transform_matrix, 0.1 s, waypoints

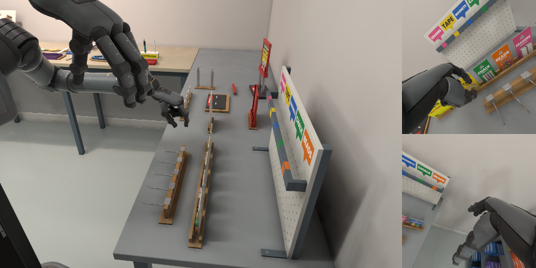R 540 22 486, 0 0 -100, 100 0 0, 96, tips 17 -13 122, 29 106 123, 6 107 125, -18 107 121. L 398 482 148, 15 4 -99, -94 -29 -16, 0, tips 27 -45 121, 27 -85 124, 6 -35 77, -12 -33 68. Base. Camera 809 -277 638, -32 78 -53, 92 39 1
right matrix: -0.001 1.000 -0.001 0.540 1.000 0.001 0.000 0.022 0.000 -0.001 -1.000 0.486; gripper: 0.096; thumb: 0.017 -0.013 0.122; index: 0.029 0.106 0.123; middle: 0.006 0.107 0.125; ring: -0.018 0.107 0.121
left matrix: 0.295 -0.943 0.154 0.398 -0.955 -0.292 0.045 0.482 0.003 -0.160 -0.987 0.148; gripper: 0.000; thumb: 0.027 -0.045 0.121; index: 0.027 -0.085 0.124; middle: 0.006 -0.035 0.077; ring: -0.012 -0.033 0.068
base: 0.000 0.000 0.000

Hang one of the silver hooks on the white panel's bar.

left matrix: 0.291 -0.942 0.165 0.398 -0.957 -0.287 0.047 0.475 0.003 -0.171 -0.985 0.139; thumb: 0.027 -0.044 0.122; ring: -0.013 -0.034 0.068
